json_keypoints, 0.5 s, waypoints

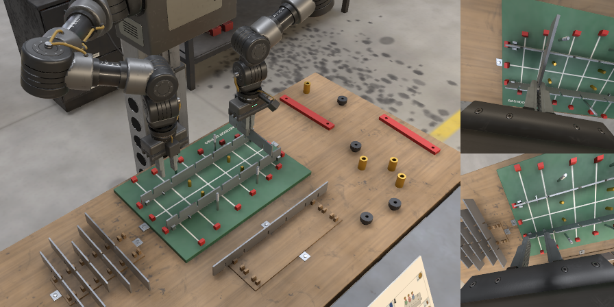R 410 -361 174, 1 0 -100, 7 100 0, 29. L 416 -64 133, 0 0 -100, -11 -99 0, 4. Base. Camera 1211 -936 1124, -52 52 -68, 71 71 1
{"right": {"points": [409.4, -361.7, 293.8, 408.4, -385.5, 173.7, 411.8, -337.1, 173.9]}, "left": {"points": [415.9, -63.3, 252.9, 415.0, -75.7, 132.9, 417.5, -52.0, 132.8]}, "base": [0.0, 0.0, 0.000]}

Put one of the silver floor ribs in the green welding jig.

{"right": {"points": [409.4, -361.3, 293.8, 408.5, -385.1, 173.8, 411.8, -336.7, 173.9]}, "left": {"points": [403.9, -69.9, 213.3, 404.0, -80.0, 93.3, 404.8, -60.0, 93.3]}}
